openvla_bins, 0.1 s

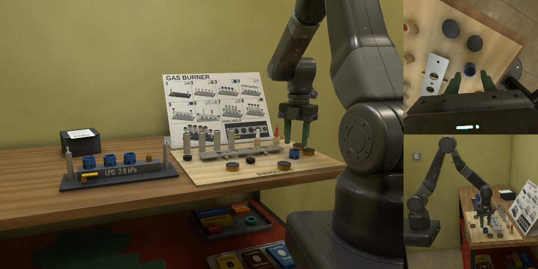R 301 22 981, 1 97 23, 74 15 -65, 46. Base. Camera 325, -1 -97 -24

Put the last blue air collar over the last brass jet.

128 128 128 128 128 128 107 128 128 128
